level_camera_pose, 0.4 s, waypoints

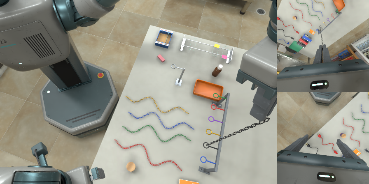R -179 619 -26, 0 100 0, 94 0 35, 128. L 220 323 105, 23 94 -25, 80 -4 60, 5. Camera 797, -1 92 40, 100 1 0
R455655244500600500594500535128 L555581276523594475580496560005

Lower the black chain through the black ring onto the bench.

L555581276523594475580496560000
